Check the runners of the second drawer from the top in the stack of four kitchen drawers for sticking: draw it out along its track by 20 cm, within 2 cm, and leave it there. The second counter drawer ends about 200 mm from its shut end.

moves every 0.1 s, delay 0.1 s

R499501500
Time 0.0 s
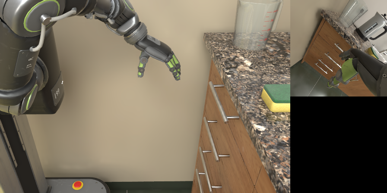C534 R509598425500600500600500502084t516498613i525600610m507602614r489602610l471598591e453527354

R500503500500500499500t500506500i500495502m500494500r500494501l501496502
R502506499500500497500t500512500i500490503m500488500r500489501l501492504e508504500
R506512498500500493500t500511500i500490503m500488500r500489501e512507500
R511520496500500489500t500511500i500490502m500488500r500488500l500493503e512506505
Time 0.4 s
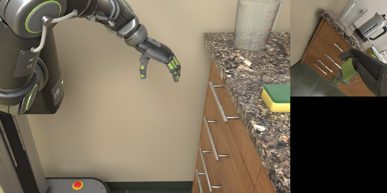C534 R510600424503600500600497502072t516506614i525594612m507594614r489593611l471592594e454527354

R515528494500500486500t500510500i500489502m500488500r500488500l500492503e512502513
R518532493500500484500t500510500i500490501m500488500r500489500l500492503e514502520
R519534493500500482500t500509500i500491501m500495500r500495500l501493502e520506525
R520535493500500481500t500508500i500498500m500495500r500495500e527513527
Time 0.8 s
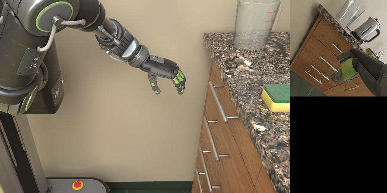C534 R518611422523597500597477502047t516518614i525581614m506580614r489579611l471583597e458528358

R520536493500500481500t500503500i500498500r500497500l500497501
R520535493500500482500i500499500m500499500l500497501
R520535493500500481500t500507498i500496500m500497499
R520535493500500481500t500502500i500499500m500499500l500499500
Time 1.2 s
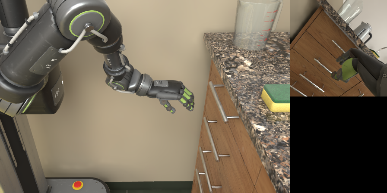C534 R527626419547588500588453502038t516522614i525576614m506577614r489576611l472579598e469534369

R519534494501500482500t500505499i500497500m500498500l500499500
R517530494501500484500t500499500i500502500m500501500
R512523495500500488500t500499500i500502500
R507515497500500492500m500501500
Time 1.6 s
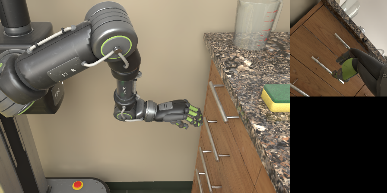C534 R536638416567575501575433501032t516526613i525574614m506576614r489576611l472575599e480550380

R503508499500500495500
R501503499
hold
hold
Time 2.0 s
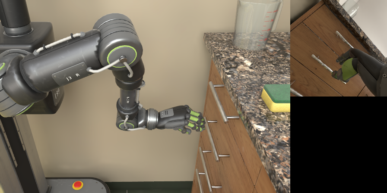C534 R538641416571571501571429501034t516525613i525574614m506576614r489576611l472575599e483557383

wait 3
R498500500
hold
hold
R500501501i501500500r500499500l500501500
R504504500t500502500i500499500
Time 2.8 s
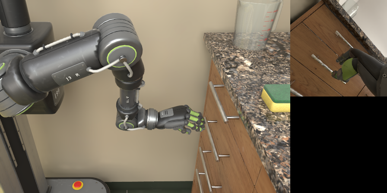C534 R537641416571571501571429501034t516525613i525574614m506576614r489576611l472575599e483557383

R510508500t501506499i500497500m500498500r500499500
R517513499t500501500i499500500m500499500r500499500
R521517499i500502500m500498500
R522519499i500502500m500499500
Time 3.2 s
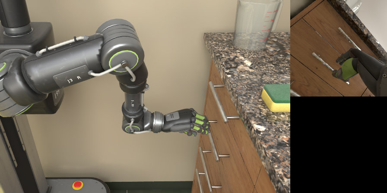C534 R542644416571571501571429501029t517528613i525572614m506575614r489575611l472575599e484560384

R521519500
R517516500
R512512500
R506506500
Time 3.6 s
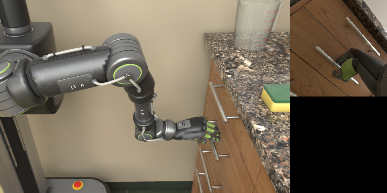C534 R552653415571571501571429501031t516527613i525572614m506574614r489575611l472576599e486568385

hold
hold
hold
R500501500t500504500i500494499m500495500r500495500l500495501
R501502500
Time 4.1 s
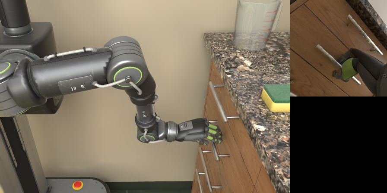C534 R553654416571571501571429501030t516527613i525572614m506574614r489575611l472575599e486570385

Ri500494499m500495500r500494500
Rt500503500i501500500m500495500r500494500l500497500
Rt500503500m500495500r500494500l500497500
Rt500503500i500501500m500495500r500494500
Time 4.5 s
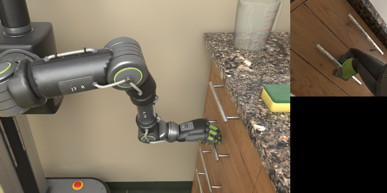C534 R553654416571571501571429501019t516531613i525564613m506567614r489567612l472569599e486570385

Rt500503500m500495500r500494500
Rt500503500m500495500r500494500l500499500
Rt500504500m500495500r500494500
Rm500495500r500494500
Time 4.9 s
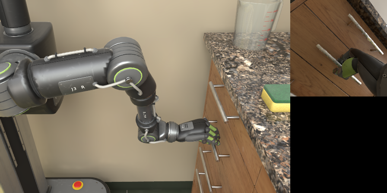C534 R553654416571571501571429501012t516535613i525564613m506561614r489560612l472568599e486570385

Rt500504500m500495500r500498499l500504500
Rt500504500m500495500r500499499
R497501500t500504500
R496501500t500504500m500499499
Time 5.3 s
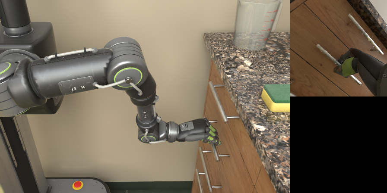C534 R553654416571571501571429501006t517538613i524564613m506556615r489559612l472571599e486570385

R493501500t500504500m500499499
R490501500t500504500
R486500500
R481500500t500503499
